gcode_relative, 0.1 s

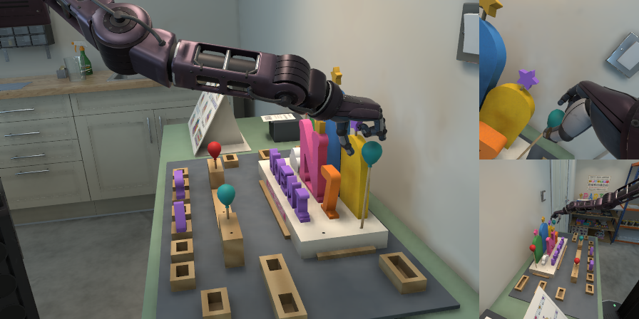R 497 -607 221, 37 -1 -93, 85 -40 35, 32, tips 13 9 105, 12 70 106, 5 36 62, -8 34 53, -18 33 48. Base. Camera -62 -1059 463, 51 79 -36, 83 -56 -6

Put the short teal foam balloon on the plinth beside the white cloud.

G91 G1 X-1.7 Y1.1 Z16.8 A-0.3 B0.4 C0.5 S32.2
M100 (ring) 0.1 -0.3 1.7
M100 (little) -0.6 -0.4 1.0
